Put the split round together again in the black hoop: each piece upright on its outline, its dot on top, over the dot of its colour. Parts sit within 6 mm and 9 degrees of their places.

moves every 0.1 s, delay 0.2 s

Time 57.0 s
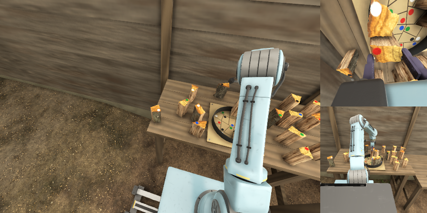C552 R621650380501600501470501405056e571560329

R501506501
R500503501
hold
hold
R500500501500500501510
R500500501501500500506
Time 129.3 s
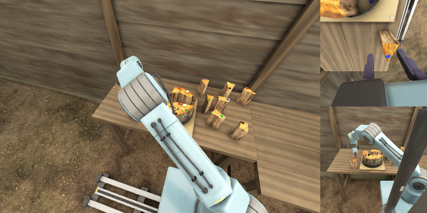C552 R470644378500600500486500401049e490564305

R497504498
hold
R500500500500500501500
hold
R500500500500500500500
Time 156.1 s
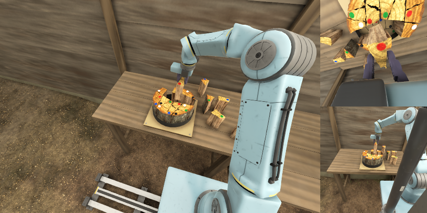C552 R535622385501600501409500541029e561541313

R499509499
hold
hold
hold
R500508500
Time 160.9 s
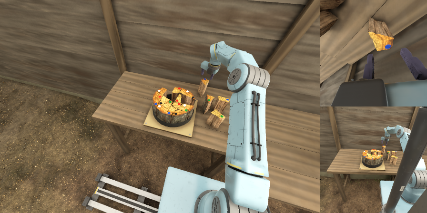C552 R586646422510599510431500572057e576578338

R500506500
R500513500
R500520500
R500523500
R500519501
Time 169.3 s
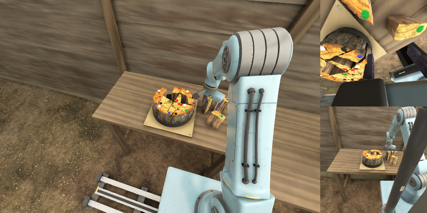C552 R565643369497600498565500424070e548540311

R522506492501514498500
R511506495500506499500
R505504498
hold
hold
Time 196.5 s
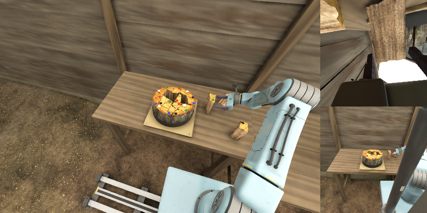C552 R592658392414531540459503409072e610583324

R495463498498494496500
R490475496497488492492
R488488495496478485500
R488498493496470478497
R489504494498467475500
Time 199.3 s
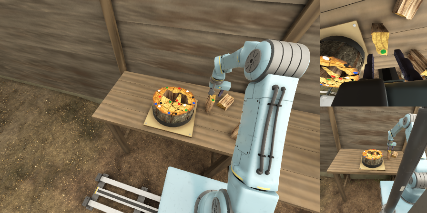C552 R578646387500600501596500472044e570550320

R501506501
R501513501500501499500
R501517500
R500516499
R501513500
R501508500
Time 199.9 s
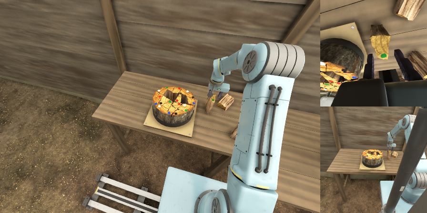C552 R578652388501600501596499472044e570553323

R502504499
R503502499
hold
hold
R500500500500500500460
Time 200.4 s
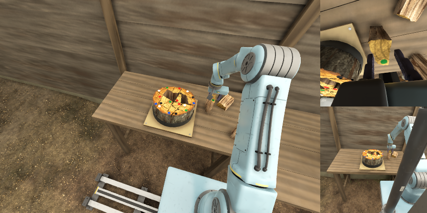C552 R579655387501600501596499472044e571554324

R500500500500500500460
R500500500500500500460
R500500500500500500465
hold
hold
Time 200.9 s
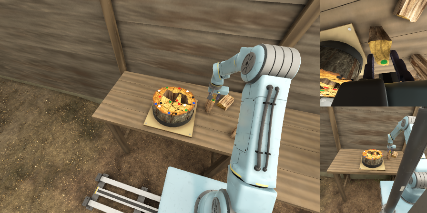C552 R579655387501600501596499472035e571554324

R500492500
R500483500
R500468500
R499456500
R497452500500504500500
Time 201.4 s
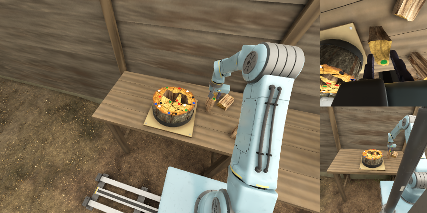C552 R579648387501600501596499472035e570550321

R495454500500511500500
R493464499500524500500
R492472498499536500500
R492479499499540500500
R491484500500541500500
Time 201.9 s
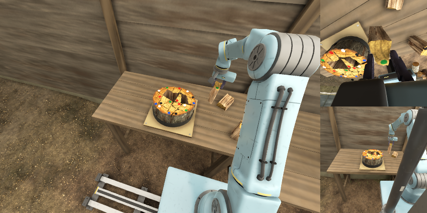C552 R576626387501600500580499440035e564542314

R489487499500542500500
R487489498500542500500
R486491498500542499500
R485493497500542499500
R484496497500543500500
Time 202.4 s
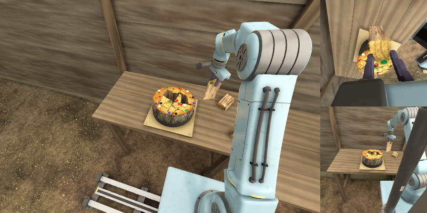C552 R570619386501600500513500401035e554539311

R484498497500542500500
R483500498500542500500
R483501498500543500500
R483501497500543500500
R483501497500542500500
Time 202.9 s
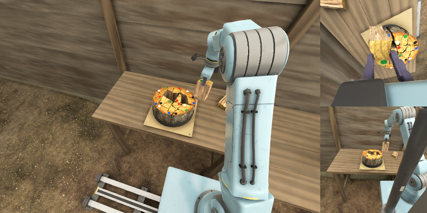C552 R561618385500600500437500423035e544539310

R483501497500542500500
R481502497500542500500
R478502496500538500500
R476502496500532500500
R481501497500519500500
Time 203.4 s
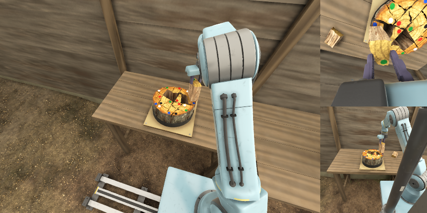C552 R551619383500600500401500484035e534540309

R489500498500507500500
R495500499500503500500
R496500500
R498500500
hold
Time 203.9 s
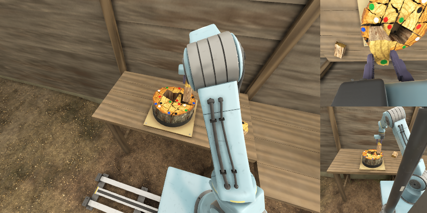C552 R544620382500600500400500509035e527541308

hold
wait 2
R497499496504500497500
R493498493507500493500
R491497491508499492500
R492500493507499492500
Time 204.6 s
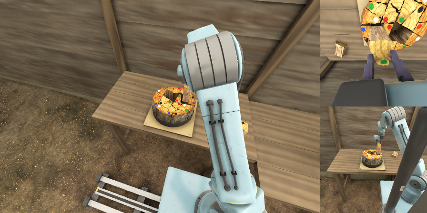C552 R543620381503600504400503510035e525540306

R496501495504500495500
R498501498
R500502500
R499503500500500500500
R499502500
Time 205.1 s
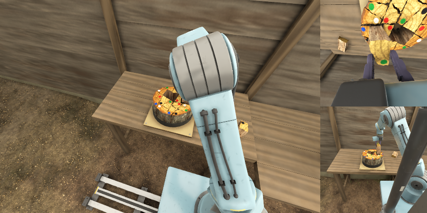C552 R540620379512598512401511510035e519538299

R499501500
R498500500
R498501499
R500502500
R501502500
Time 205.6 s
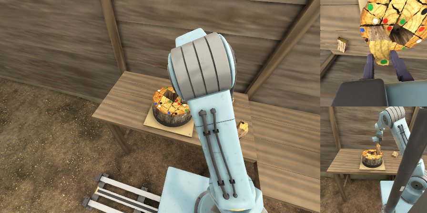C552 R539621379512598512401511510035e519538299

R501502500
R500503500
R500503500
R500503500
R500502500e495502501
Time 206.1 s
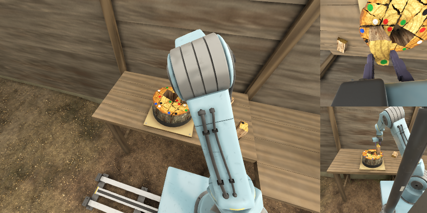C552 R539623379512598512401511509035e519539300

R501501501e494504502
R504501503497500503500
R507501506494500507500
R509504508492500509500
R508506507492500508500
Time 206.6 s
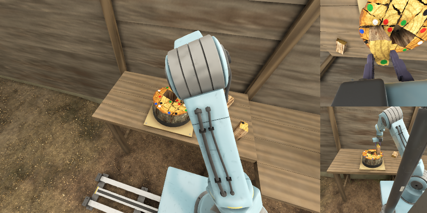C552 R541624380507599508401506509035e520541304

R505504505495500505500
hold
R500499499
hold
R501501500
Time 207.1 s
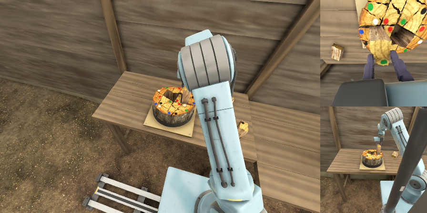C552 R543626382499600500400499509035e525543309

R500506500
R500511500
R500513500
R501514500
R501521500
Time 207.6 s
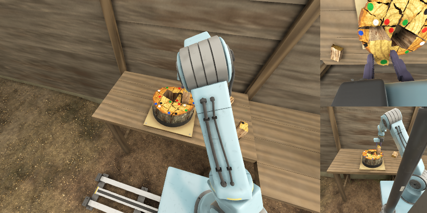C552 R543630382499600500400499509035e524545311

R500527500
R500530500
R500527500
R500521500
R500515501
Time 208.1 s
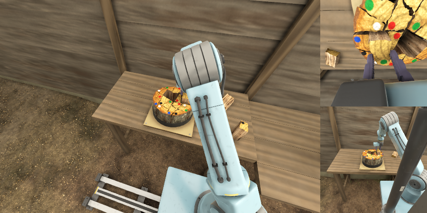C552 R543644382499600500400499509035e523550316

R500511501
R500508501
R500505500
R500503500
R500501500
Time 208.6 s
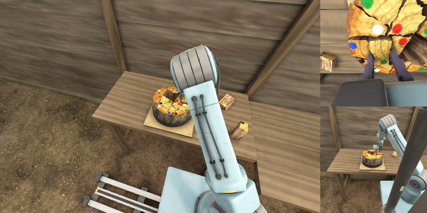C552 R543650383499600500400499509035e522553319

hold
hold
R500501500500500500510
R500501500500500500506
hold
hold
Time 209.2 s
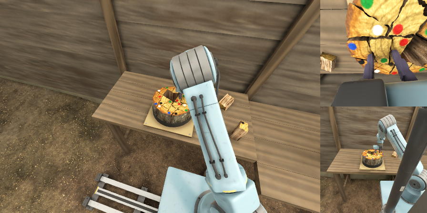C552 R543650383499600500400499509042e522554319

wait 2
R500499500
R502496500
R505486501
R510477502500501500516
R524477506
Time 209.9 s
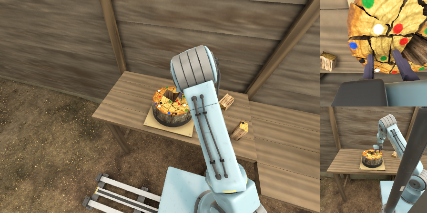C552 R544649383499600500400499509041e522553319

R539482509500503500530
R548490511499506500500
R549496511500509499510
R549500511500512499500
R549500511499513499500
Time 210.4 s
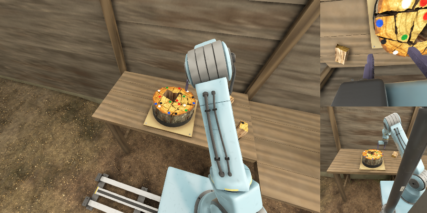C552 R565640387500600500402500518072e533552322

R551500511499514499500
R549500511500515499500
R550500511500515499500
R550501511500514500500
R549501511499514500500
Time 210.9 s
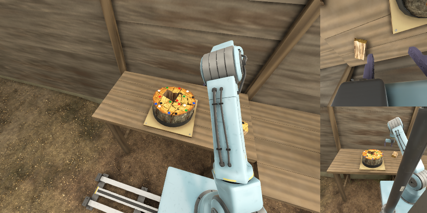C552 R593639393501600499410502544072e548561331

R550500511499515499500
R549501511500514499500
R549503511500514499500
R543514510500511499500
R533526508500508500500
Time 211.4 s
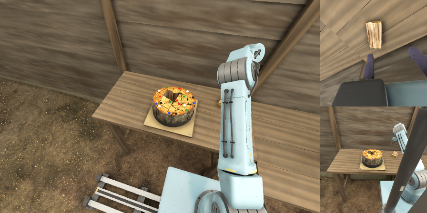C552 R620640399501600497425503566072e568575338

R518532504500505500500
R507531501
R500523500
R500515500500500500500
R500507500
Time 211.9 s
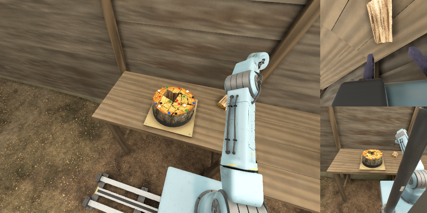C552 R629655401501600496431504572072e577588341

hold
hold
hold
hold
R499506499
R499514499
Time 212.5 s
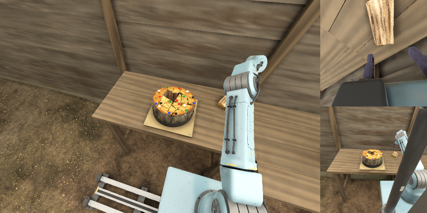C552 R629656401501600496431504573072e577589342

R499520498500501500500
R500521498
R500522498500501500500
R499524498
R500524498500501500500
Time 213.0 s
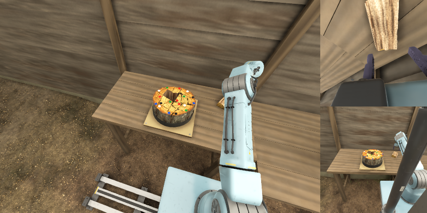C552 R629666400501600496432503573072e576593343

R500521498
R500518498
R500513500
R500507500
hold
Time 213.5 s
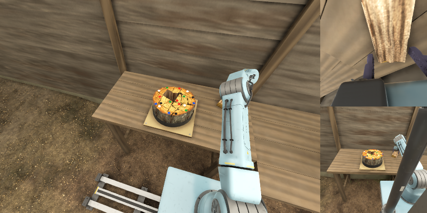C552 R629677399501600496433503574072e577599344

R500499500
hold
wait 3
R500499500
hold
hold
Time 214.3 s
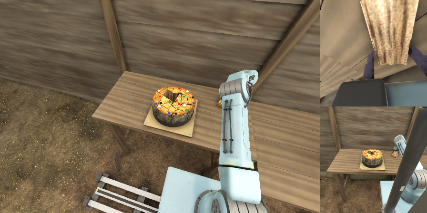C552 R629678399501600496433503574072e577599344

hold
R498501502
R497501503500500500460
R497500502500500500460
R499500501500500500460
R500500500500500500460
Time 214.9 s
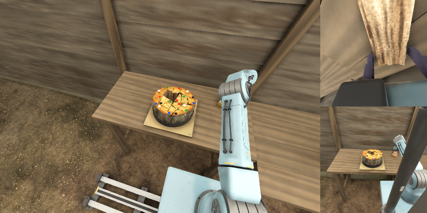C552 R628678400501600496433504574061e576599344

R500500500500500500490
R500500500500500500490
R500500500500500500490
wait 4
R500492500
R500483500
R500472501502496498500
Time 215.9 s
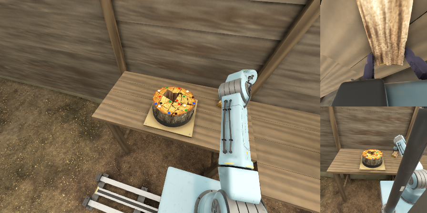C552 R628677400501600496433504574061e576599344

R501467501504492496500
R501468501507487494500
R502474502510483492500
R500479502511482492500
R498482502512482493500
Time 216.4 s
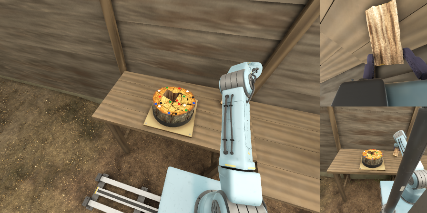C552 R629661400510599508420504560060e570583341

R495485502512482495500e501465483
R493487501512481495500
R492488500513481496500
R490490500513482497500
R489491499513482498500
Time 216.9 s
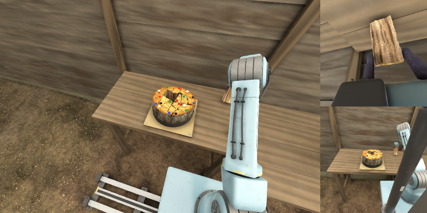C552 R626653401514593535404503529059e571565332

R487492499513482499500
R487494499513483500500e539485474
R486496499512483501500e539491476
R486497498512483502500e539497478
R486498498512483502500
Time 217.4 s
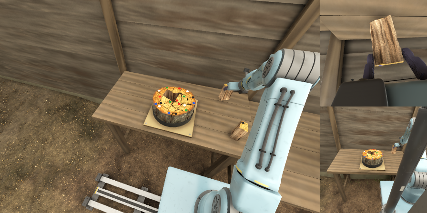C552 R620650401503582556400503500059e585555320

R486499498512483503500
R485498498512482504500
R484497497513481505500
R483497497514481506500
R484498496513481507500
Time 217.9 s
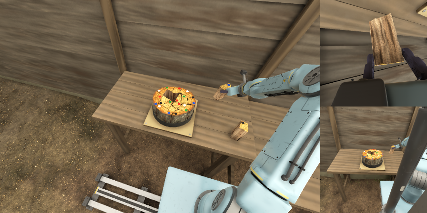C552 R611649400478568570405503468059e606557309

R484499496512481508500
R483498496511481509500
R484498495511481510500
R483498494510481510500
R484498494509481511500
